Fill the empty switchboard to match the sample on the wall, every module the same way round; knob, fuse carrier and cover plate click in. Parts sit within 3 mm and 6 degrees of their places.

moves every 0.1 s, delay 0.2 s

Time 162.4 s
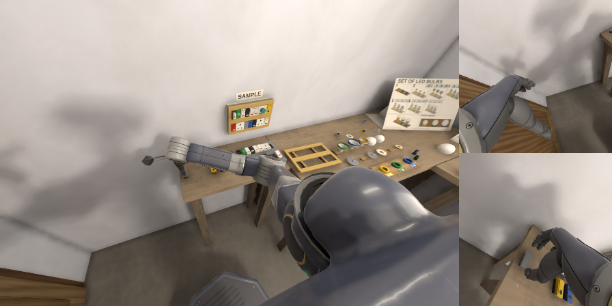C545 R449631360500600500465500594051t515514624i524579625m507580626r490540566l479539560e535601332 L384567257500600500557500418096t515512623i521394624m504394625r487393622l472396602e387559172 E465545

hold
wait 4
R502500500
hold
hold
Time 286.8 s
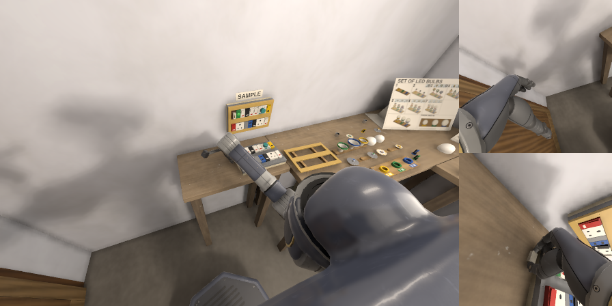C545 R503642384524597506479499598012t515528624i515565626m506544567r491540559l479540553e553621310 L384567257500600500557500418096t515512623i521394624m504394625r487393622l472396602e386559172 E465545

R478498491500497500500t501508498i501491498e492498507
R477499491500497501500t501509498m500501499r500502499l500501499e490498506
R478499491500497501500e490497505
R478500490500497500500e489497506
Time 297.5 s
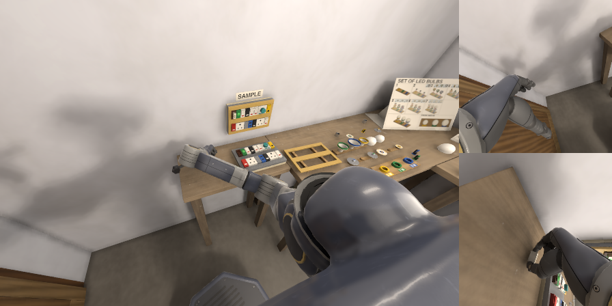C545 R481640376552584516471500596013t516528624i515566626m507545563r490543557l478542551e536614322 L384567257500600500557500418096t515512623i521394624m504394625r487393622l472396602e387559172 E465545

R500500499504500489500
R500502499502500492500
R500503499501500495500
R501504499501500496500
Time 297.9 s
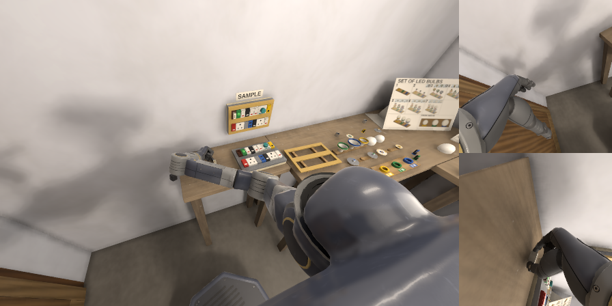C545 R481640376569570521472500596013t516528624i515566626m507545563r490543557l478542551e530611324 L384567257500600500557500418096t515512623i521394624m504394625r487393622l472396602e387559172 E465545

R501504500501500497500
R501503500
hold
Rt501510498i502489497
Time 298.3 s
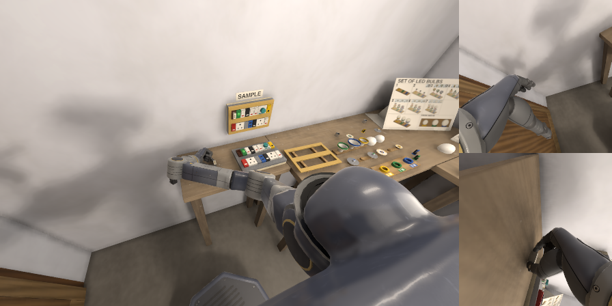C545 R481642376573564522472500596013t516528624i515566626m507545563r490543557l478542551e528611324 L384567257500600500557500418096t515512623i521394624m504394625r487393622l472396602e387559172 E465545

Rt501512497i502487496r500500499
Rt501514497i502486496
Rt502516496i503485496
Rt501513497i502488497
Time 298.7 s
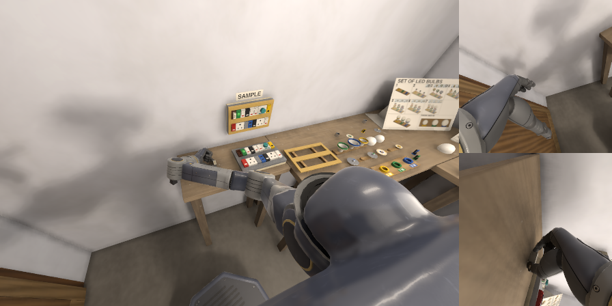C545 R481642376573564522472500596013t516528625i515566626m507545563r490543557l478542551e528611324 L384567257500600500557500418096t515512623i521394624m504394625r487393622l472396602e387559172 E465545

Rt501504499i501496499
Rt500499500i500501500
Rt500497500i500502500
Rt500496500i500503500
Rt501496500i500504500
Rt501492500i500506500m500499505r500500503l500499504
Rt501492500m500498507r500499504l500499503
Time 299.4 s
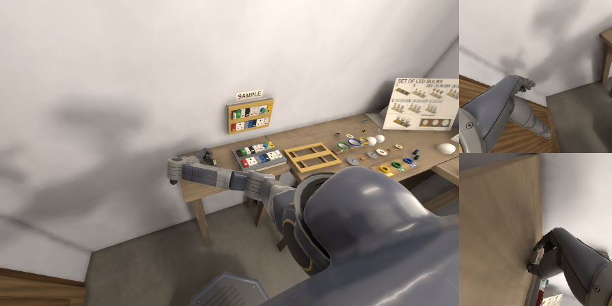C545 R481642376573564522472500596017t515525625i515569626m507545563r490543556l478542551e528611324 L384567257500600500557500418096t515512623i521394624m504394625r487393622l472396602e387559172 E465545

Rt500493500m500498508r500498507l501498506
Rt500495500m500500506l500499503
Rr500500503l500500503
Rt500501500m500501502r500500502l500500502
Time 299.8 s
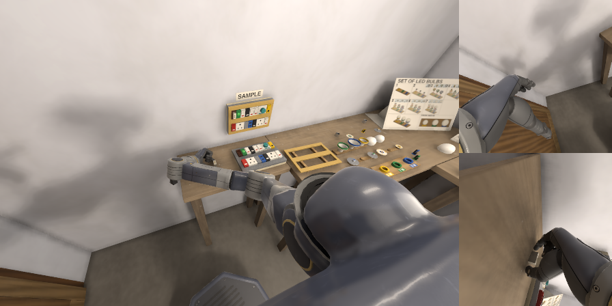C545 R481642376573564522472500596026t515518624i515574626m507543571r490541562l479540556e528611324 L384567257500600500557500418096t515512623i521394624m504394625r487393622l472396602e387559172 E465545

Rt500503500r500500502
Rm500500501
Rr500500502l501500501
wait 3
R501495500499500503500r500499500
R502491500498500507500
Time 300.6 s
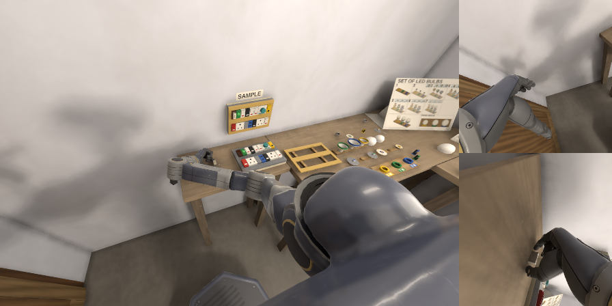C545 R481642376573564522472500596025t515519624i515574626m507543574r490541566l479540559e528611324 L384567257500600500557500418096t515512623i521394624m504394625r487393622l472396602e387559172 E465545

R503492500497500511500
R503494500496500514500
R504495500495500516500e517504497
R505495500495500518500
